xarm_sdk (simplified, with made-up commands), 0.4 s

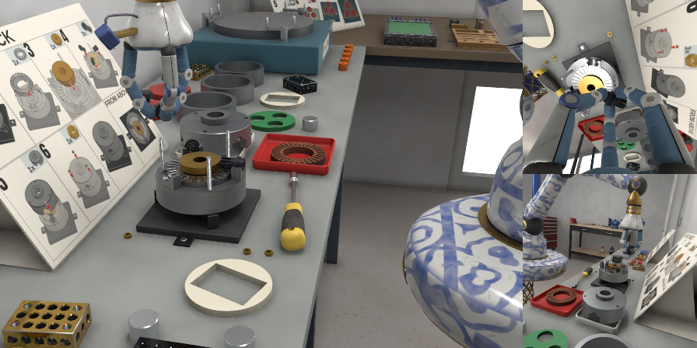R 580 13 164, 0 1 -100, 65 -76 0, 14, tips 0 -12 146, 14 8 147, -15 8 146. Base. Camera 264 733 426, 21 -88 -42, -97 -24 0
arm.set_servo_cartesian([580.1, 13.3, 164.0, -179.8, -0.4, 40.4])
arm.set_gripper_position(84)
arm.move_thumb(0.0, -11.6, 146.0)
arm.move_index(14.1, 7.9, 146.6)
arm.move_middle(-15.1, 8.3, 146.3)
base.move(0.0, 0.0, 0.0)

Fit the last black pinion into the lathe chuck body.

arm.set_servo_cartesian([563.6, 53.0, 151.6, -179.3, -0.4, -6.1])
arm.set_gripper_position(2)
arm.move_thumb(0.0, -3.0, 141.7)
arm.move_index(-1.0, -0.3, 138.2)
arm.move_middle(-0.3, 0.4, 138.7)
base.move(0.0, 0.1, 0.0)
